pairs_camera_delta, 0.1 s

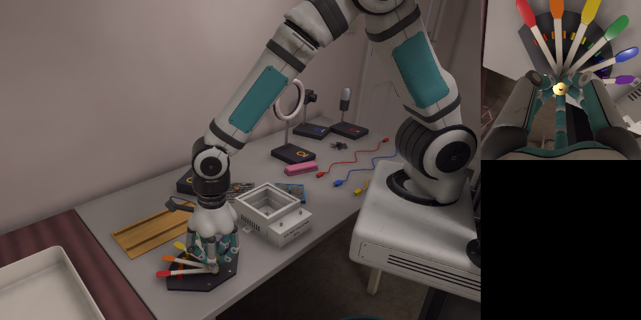R -59 218 776, 0 89 46, 95 -14 27, 22, tips 0 -19 147, 18 -6 146, 12 16 146, -11 15 146, -18 -6 147. Base. Camera 611, 0 -89 -46

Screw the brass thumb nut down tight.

position x=+0 y=+0 z=+0 rotation rx=+0.0 ry=-2.2 rz=-1.2 grip=+1 thumb thumb_x=+0 thumb_y=-1 thumb_z=+0 index index_x=+1 index_y=+0 index_z=+0 middle middle_x=+0 middle_y=+1 middle_z=+0 ring ring_x=+0 ring_y=+1 ring_z=+0 little little_x=-1 little_y=+0 little_z=+0
